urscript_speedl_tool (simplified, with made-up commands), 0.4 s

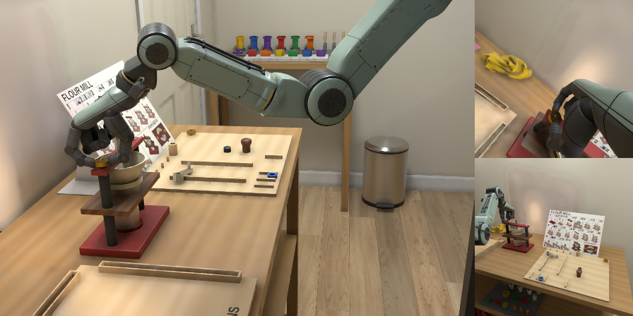R -275 392 993, 0 100 0, -99 0 14, 9, tips 17 36 128, 27 75 130, 8 54 76, -13 51 68. Base. Camera 582, -1 36 93, 100 3 0

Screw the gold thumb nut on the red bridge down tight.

speedl(in_tool([0.001, -0.003, 0.000, -0.01, -0.01, 0.22]), a=5)
rq_move(255)
set_thumb([0.002, -0.002, 0.003])
set_index([0.000, 0.003, 0.002])
set_middle([0.000, 0.000, 0.000])
set_ring([0.000, 0.003, -0.003])
set_base([0.000, 0.000, 0.000])
